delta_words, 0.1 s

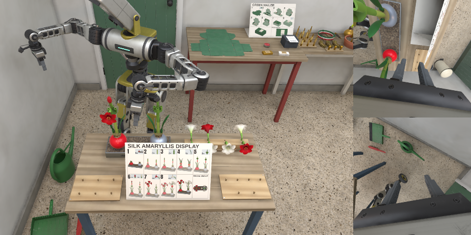R -831 984 1510, 0 100 0, -64 0 77, 64. L -165 909 943, -12 99 -11, -6 -12 -99, 32. Base. Camera 1254, 2 68 73, 100 -3 0

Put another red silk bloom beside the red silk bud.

R right 0 L right 34 down 33 near 2 tipnear 3 cw 18 tipright 4
